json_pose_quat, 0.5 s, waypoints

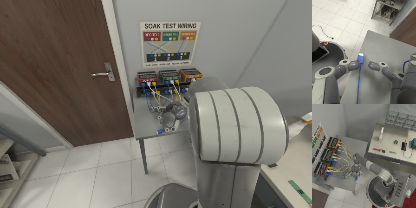R 408 268 48, -39 52 -76, 72 69 10, 21, tips 0 -23 158, 30 125 157, 0 21 160, -30 124 158. Base. Head 17 41. Camera 37 207 558, 71 20 -67, 28 -96 1
{"arm": {"position": [0.408, 0.268, 0.048], "rotation": [0.297, -0.352, -0.869, -0.178], "gripper": 0.021, "thumb": [0.000, -0.023, 0.158], "index": [0.030, 0.125, 0.157], "middle": [0.000, 0.021, 0.160], "ring": [-0.030, 0.124, 0.158]}, "base": [0.000, 0.000, 0.000], "head": [0.289, 0.721]}

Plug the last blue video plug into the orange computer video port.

{"arm": {"position": [0.408, 0.267, 0.043], "rotation": [0.299, -0.344, -0.873, -0.175], "thumb": [0.000, -0.024, 0.158], "middle": [0.000, 0.022, 0.160], "ring": [-0.030, 0.125, 0.157]}}
